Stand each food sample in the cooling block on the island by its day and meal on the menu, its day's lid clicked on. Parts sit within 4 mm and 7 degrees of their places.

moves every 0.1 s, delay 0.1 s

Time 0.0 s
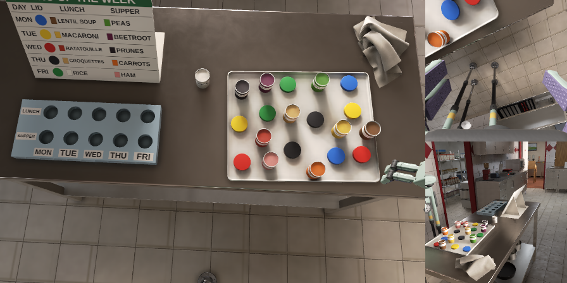C574 R614715283500600500589500454120e611696204

hold
B502501504
B507505516
B514511532
B521517547
B525521557
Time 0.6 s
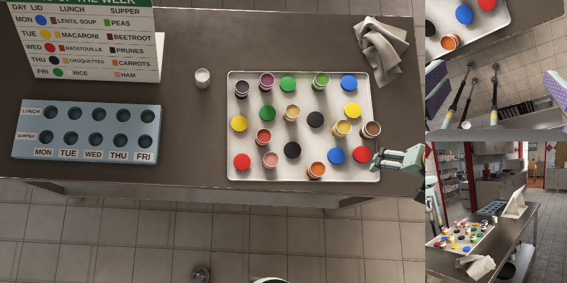C574 R600715302500600500593500463120e606696218

B529524565
B530525569
B529524568
B527522563
B523519553
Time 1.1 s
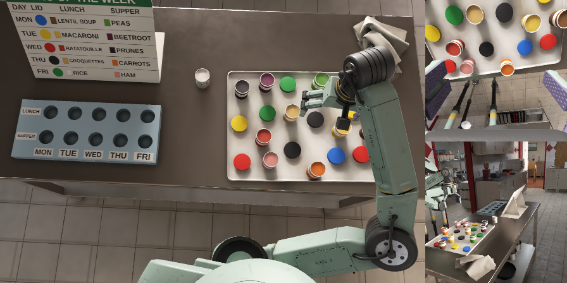C574 R557715339500600500599500487120e584696260

B518515542
B512510528
B505504513
hold
hold
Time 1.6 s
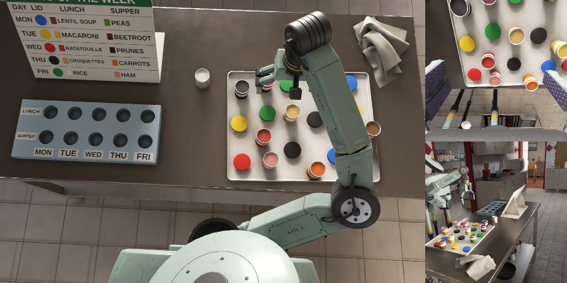C574 R544715348500600500600500494120e573696274

hold
hold
R508511496500503500460
R516522491500507500460
R524532486500510500460
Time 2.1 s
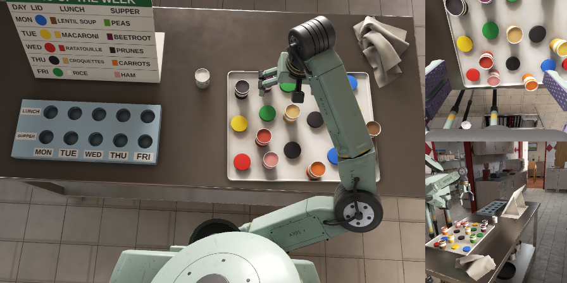C574 R547719346500600500599500489116e576698270

R527536484500511500460
R530539483500513500460
R531538483500513500466e513519469
R532538482500513500500e511518468
R532537481500513500500
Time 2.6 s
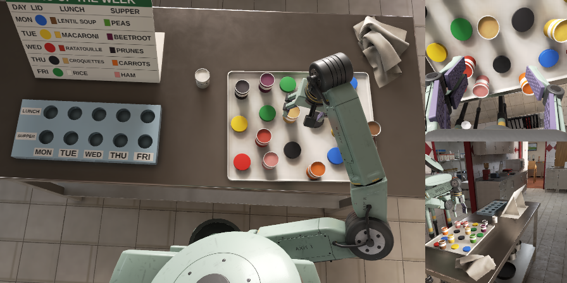C574 R563739337500600500594500467072e583709254

R532536481500514500500e505512467
R533535482500514500500e500502466
R534533481500514500500e500505469
R536534480500515500500e501512472
R534532480500515500500
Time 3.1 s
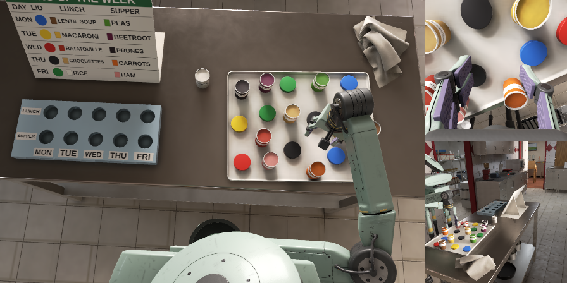C574 R582760325500600500581500441066e585715237

R533530481500514500500
R528523484500511500500
R520516488500508500500
R511508493500505499500
hold
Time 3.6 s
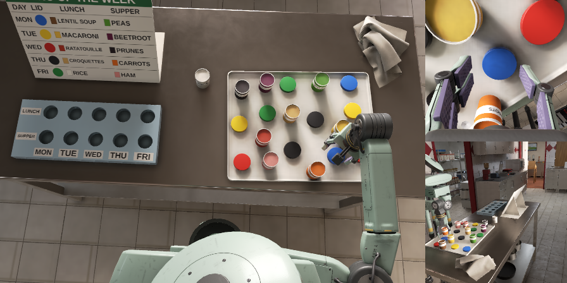C574 R593769318500600500570500429066e585721229

hold
hold
R500507500
R499513500
R499513500
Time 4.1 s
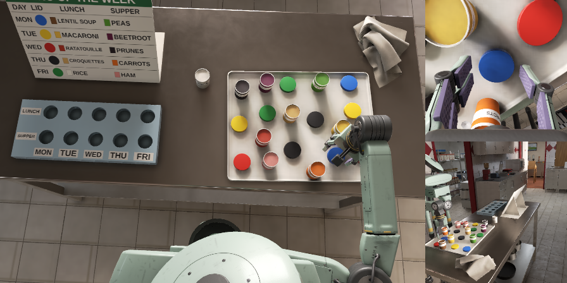C574 R593773318500600500570500429066e585722229

R500510500
hold
hold
hold
R500500500500500500474
hold
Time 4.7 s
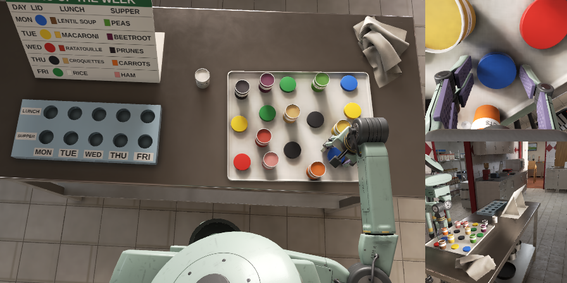C574 R593775318500600500570500429066e585723229

hold
hold
hold
hold
hold
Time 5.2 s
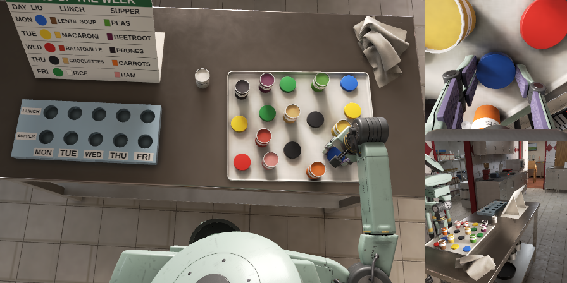C574 R593775318500600500570500429053e585723229

hold
hold
hold
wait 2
R500500499
hold
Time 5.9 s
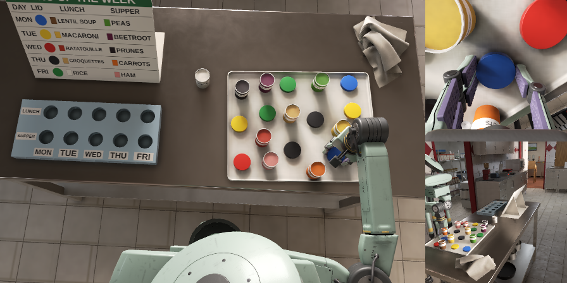C574 R593775318500600500570500429052e585723229

hold
hold
R500488500
R500475500
R501462501500501500500
R504457503500503500500
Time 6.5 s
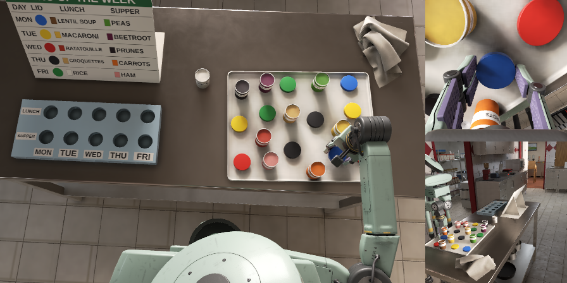C574 R593765318500600500570500428052e584719229

R514463510499508500500
R525474518499513500500
R533487525500516500500
R537496527500517499500
R538500527500517499500
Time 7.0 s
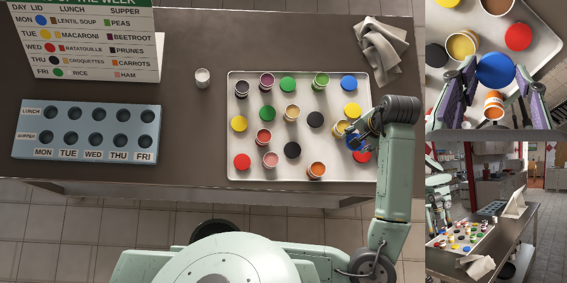C574 R605753326499600499554500416052e584712243

R537501527501515499500
R530502522501512499500
R521502515500509498500
R511501508
hold
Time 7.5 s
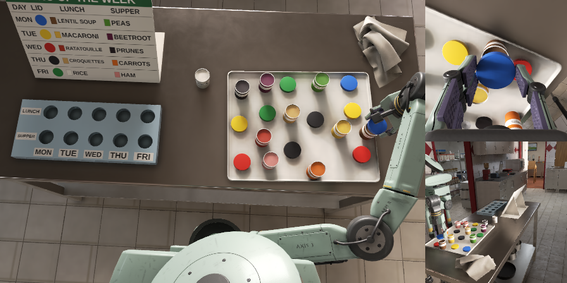C574 R620753337499600499534500406052e584713257

hold
hold
R498509499
R497517498
R498518498
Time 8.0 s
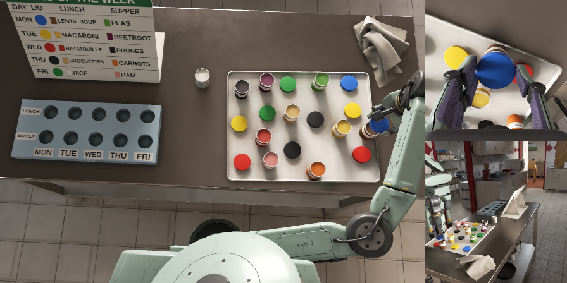C574 R620756337500600499534499406052e585714255

R499514500
R499513500
R500512500
R500511500
R501513500
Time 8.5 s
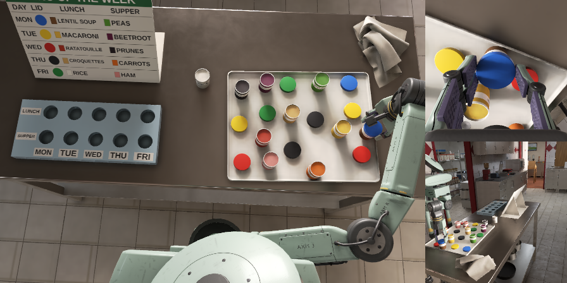C574 R619762336500600500534500406052e586717254

R501514500500501501500
R501512500
R500506500
R500499500
R500492500
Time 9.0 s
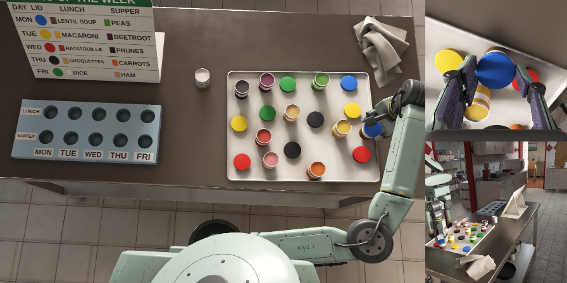C574 R619762336500600500533500406052e586717254

R500486500
R500488500
R500495500
R500499500
hold
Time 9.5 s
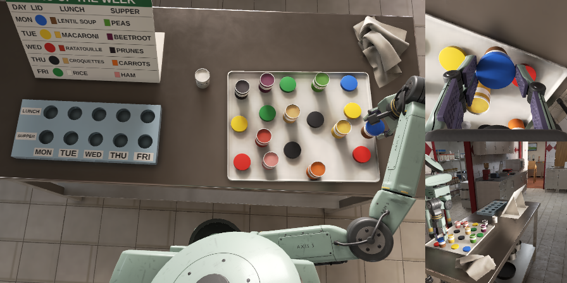C574 R619758336500600500533500406052e585715255

hold
hold
hold
R500485500
R498470500
R485464501
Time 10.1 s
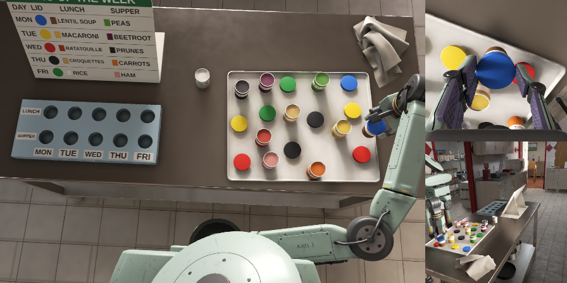C574 R618750336500600500533500406052e584712256

R471470501
R457481502
R448493503e496488489
R444500503
R444500503
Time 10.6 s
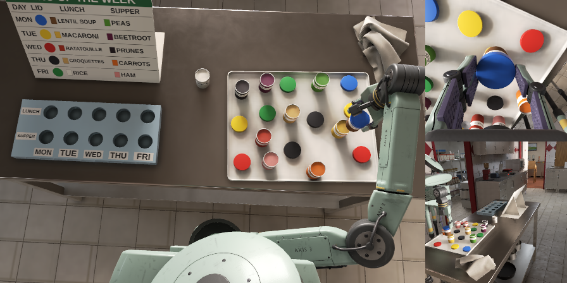C574 R593744338501600500533500406052e582705252

R443500503e499499499
R444500503e502506505
R443500503e502505509
R444500503
R443500503
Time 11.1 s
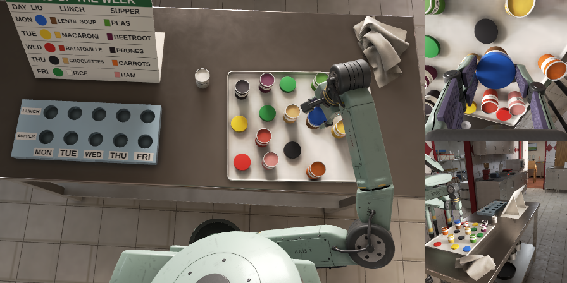C574 R566744340501600500533500406052e582705254

R444500503e498500518
R444500503e499505524
R442500503
R444500503
R443500503
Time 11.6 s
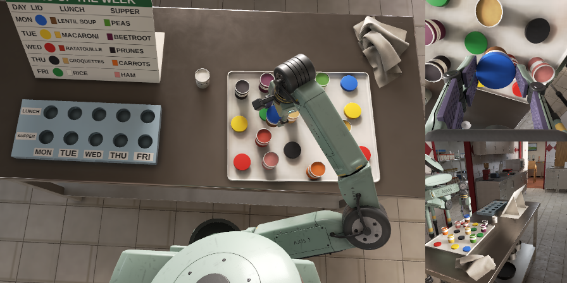C574 R536744342500600500533500406052e579703266

R444500504e489496533
R443500504e488501539
R444500503e484499539
R443500503e482503543
R444499503e478501542
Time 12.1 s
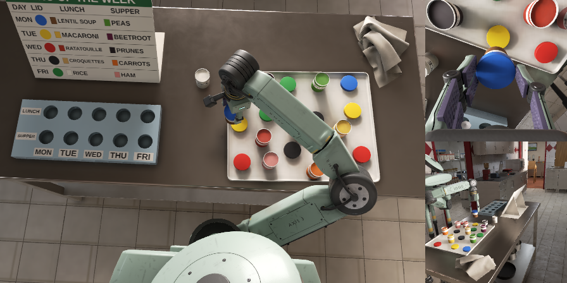C574 R506744345500600500533500406052e572701286

R444500503e473496539
R443500503e470501542
R443499503e467501541
R445500503e464504540
R444499503e460505539
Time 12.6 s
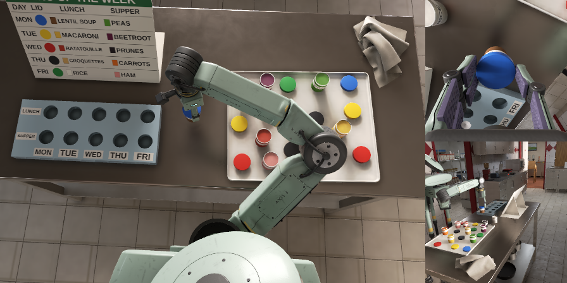C574 R476744347500600500533499406052e555701308

R443500503e457501534
R445500503
R444499503e453501527
R444500503e451509528
R444501503
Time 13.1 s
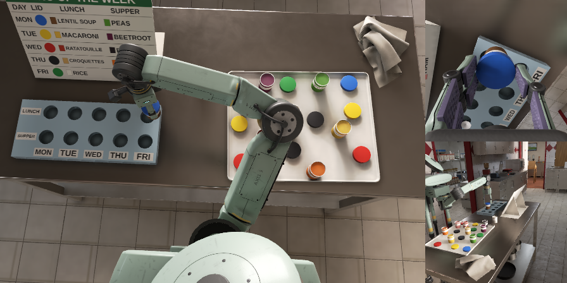C574 R445744349500600499533499406052e530703325

R445500503
R445499503
R445499503
R444500504
R445500504
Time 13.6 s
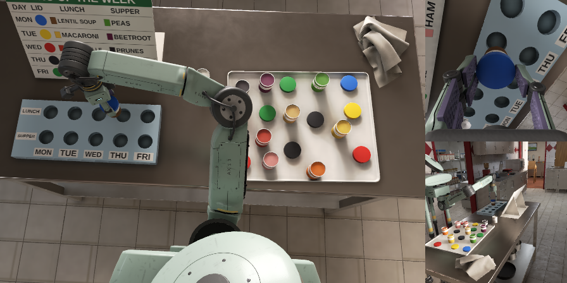C574 R415744351501600499533499406052e501702331

R445501503
R445502504
R444503504
R444504504
R446506504
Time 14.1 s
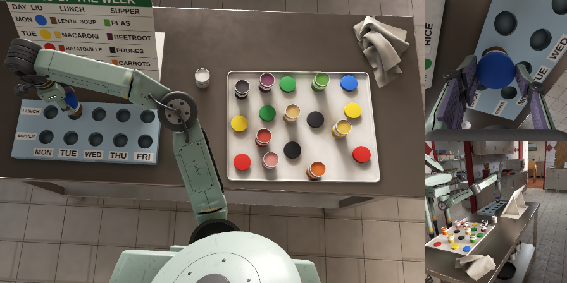C574 R385745353501600499533499406052e469706327

R449509504
R461512503
R475513502
R488508503
hold
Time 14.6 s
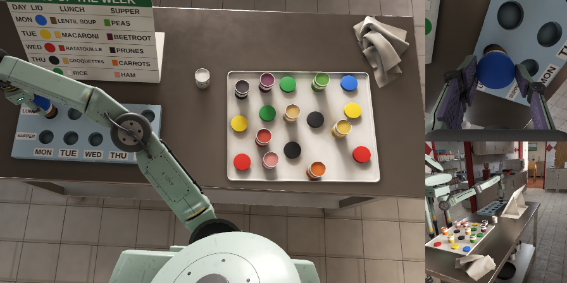C574 R367751354500600500533500406052e447712317

hold
hold
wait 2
R500500501
R500499502
hold
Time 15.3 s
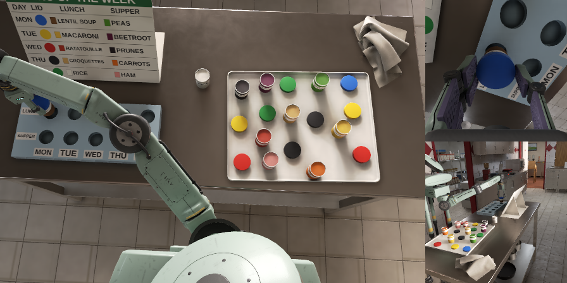C574 R367751355500600500533500406052e447712317

hold
hold
R500506499
R499513499
R500514499
R500511500
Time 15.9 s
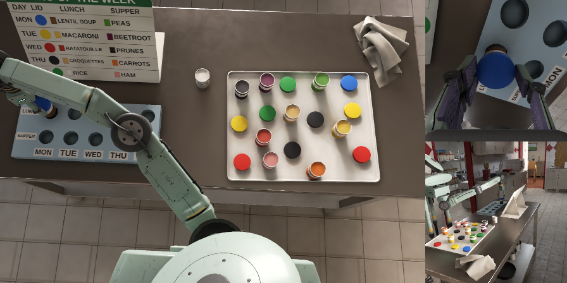C574 R367755355500600500533500406052e448713319

R500511499
R500512500
R500511500
R500508500
R500504500
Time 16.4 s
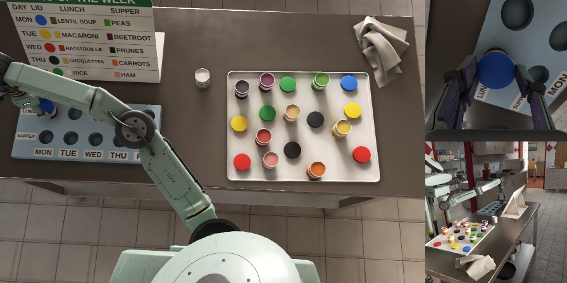C574 R367760354500600500533500406052e450716321

hold
hold
R500502500500500500514
hold
hold
hold
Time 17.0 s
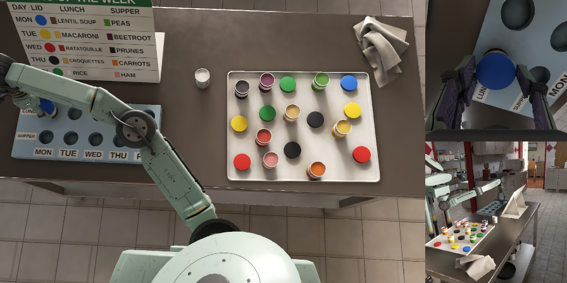C574 R367761354500600500533500406063e450716321

hold
hold
R501492500
R503478500
R514472502500502500500
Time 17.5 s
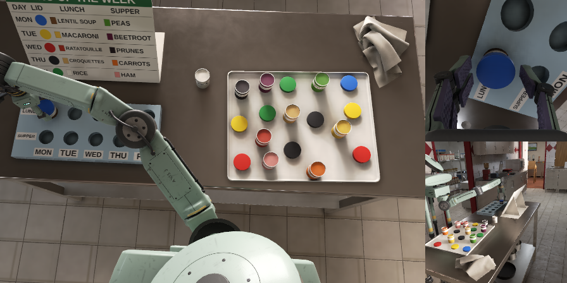C574 R368757355500600500533500406066e450714321

R534477504500507500500e535480516
R550487507500510500500e557480524
R557493508499512500500
R556497507499512500500
R555499507499511499500
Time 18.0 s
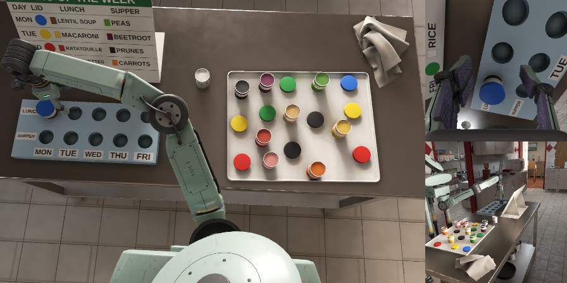C574 R394749357499600501515501401066e476705330

R557500507499511499500
R557500507499512499500e555499507
R555500507499512500500e552506506
R555500507499512500500e552505502
R556500507499512499500
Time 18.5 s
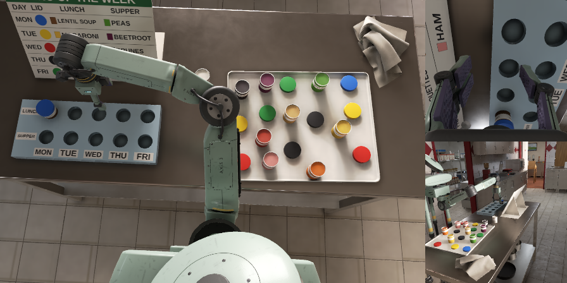C574 R421749360499600501495501400066e506705332

R556500507499511499500
R555501507499511500500
R556501508499512500500
R556500507499512499500
R555500507499511499500
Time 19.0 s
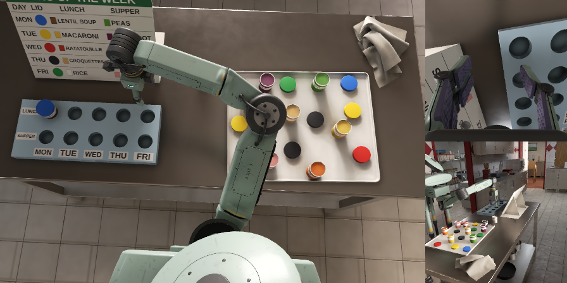C574 R454749363500600500472500404066e532704325

R556500507500511499500
R556500507500512500500
R554500507499512500500
R555500508499512499500
R555500507500511499500
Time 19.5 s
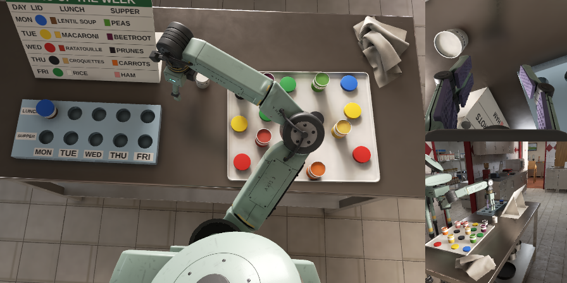C574 R484749367499600500452500412066e552705313

R555500507500511499500
R555500507500511500500
R555501507500511500500
R555501507500512499500
R555500507500512499500
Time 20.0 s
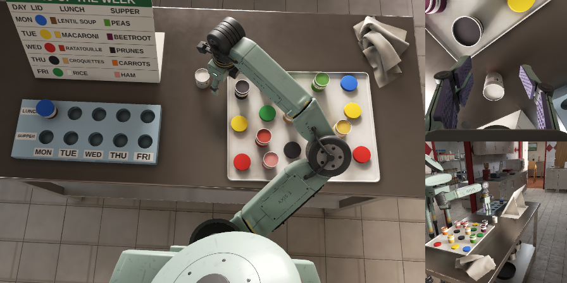C574 R510749370499600500436500423066e566707300

R555500507500511499500
R555500507500511500500
R554500507500511500500
R555500507500512499500
R555500507500512499500e506497488
